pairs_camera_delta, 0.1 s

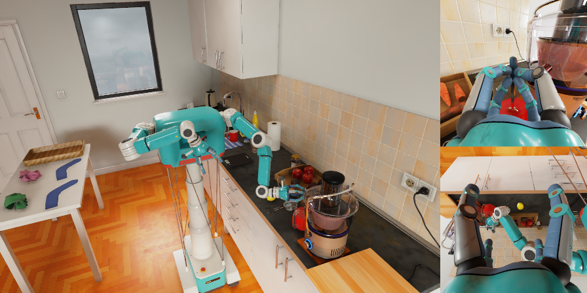R -55 77 1375, 46 73 51, 34 -67 66, 126, tips 0 -73 123, 72 0 123, 0 72 123, -72 0 123. L 433 244 1403, 94 -1 -34, -32 -39 -86, 9, tips 0 10 121, 13 0 123, 0 -12 122, -8 0 120. Base. Camera 1046, -6 -90 -43

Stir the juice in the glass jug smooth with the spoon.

R: position x=+0 y=+0 z=+0 | L: position x=+2 y=-5 z=+9 rotation rx=+1.8 ry=+0.3 rz=-0.8 grip=-9 thumb thumb_x=+0 thumb_y=-12 thumb_z=-7 index index_x=-21 index_y=+0 index_z=-14 middle middle_x=+0 middle_y=+19 middle_z=-12 ring ring_x=+16 ring_y=+0 ring_z=-10 | base forward=+0 left=+0 turn_left=+0.0
